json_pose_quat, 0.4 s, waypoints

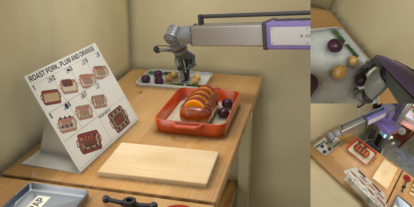R 818 -156 24, -16 -5 -99, 31 -95 0, 50, tips 15 15 122, 24 80 123, 7 80 123, -9 32 79, -18 32 70. Base. Camera -222 1684 648, 51 -79 -33, -84 -54 -2
{"arm": {"position": [0.818, -0.156, 0.024], "rotation": [0.012, 0.984, 0.155, -0.084], "gripper": 0.050, "thumb": [0.015, 0.015, 0.122], "index": [0.024, 0.080, 0.123], "middle": [0.007, 0.080, 0.123], "ring": [-0.009, 0.032, 0.079], "little": [-0.018, 0.032, 0.070]}, "base": [0.000, 0.000, 0.000]}

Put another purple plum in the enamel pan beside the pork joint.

{"arm": {"gripper": 0.041, "thumb": [0.015, 0.019, 0.122], "index": [0.024, 0.078, 0.123], "middle": [0.007, 0.072, 0.123], "ring": [-0.009, 0.032, 0.078], "little": [-0.018, 0.033, 0.070]}}
